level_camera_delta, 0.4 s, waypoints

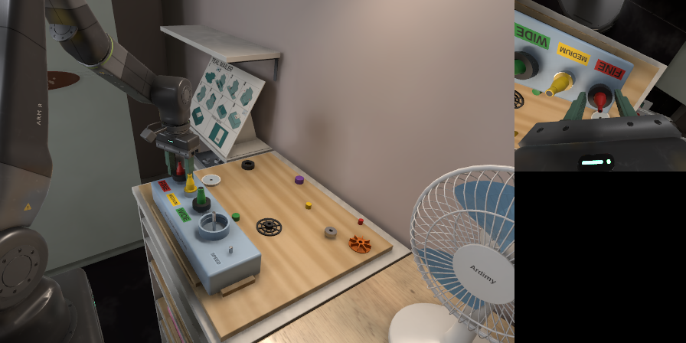R -187 479 762, 0 100 0, -86 0 50, 53. Base. Camera 1464, 2 52 85, 100 -5 0

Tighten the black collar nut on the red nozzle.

R500500500500499500479 B500500500
